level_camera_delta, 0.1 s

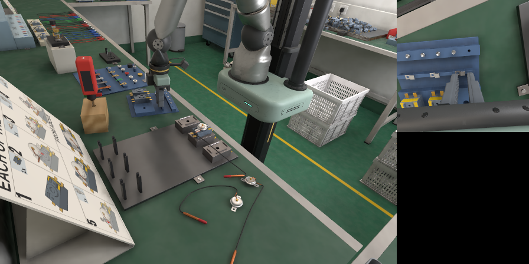R -105 469 801, 0 100 0, 34 0 -94, 15. Base. Camera 503, 5 60 80, 100 -8 0

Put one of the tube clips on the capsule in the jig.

R500504500500500500500
